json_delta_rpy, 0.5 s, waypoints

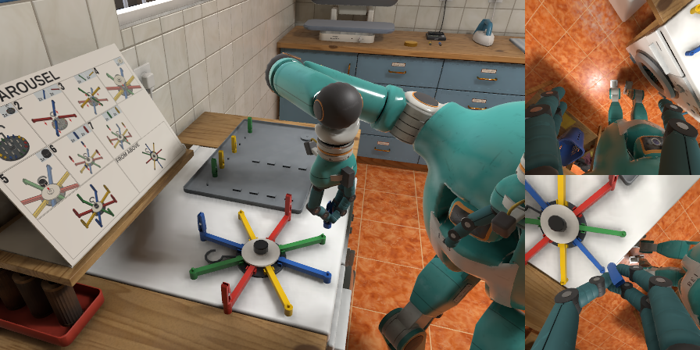R 411 -141 144, -10 -7 -99, -99 1 10, 0, tips 0 -6 144, 12 13 147, -12 -1 142. L 346 136 207, 0 0 -100, 0 -100 0, 126, tips 0 75 145, 12 -74 147, -12 -74 147. Base. Camera 807 272 589, -43 -73 -54, -86 51 -1

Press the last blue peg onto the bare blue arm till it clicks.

{"right": {"position": {"x": 9.2, "y": 40.3, "z": -64.1}, "rotation": {"roll": 0.3, "pitch": 0.0, "yaw": 4.9}, "thumb": {"thumb_x": 0.0, "thumb_y": 17.0, "thumb_z": -9.0}, "index": {"index_x": 0.0, "index_y": -26.0, "index_z": -14.0}, "middle": {"middle_x": 0.0, "middle_y": -8.9, "middle_z": -5.0}}, "left": {"position": {"x": 0.1, "y": -0.1, "z": -0.5}, "rotation": {"roll": -0.1, "pitch": 0.0, "yaw": 0.0}}, "base": {"forward": 0.0, "left": -0.1, "turn_left": 0.0}}
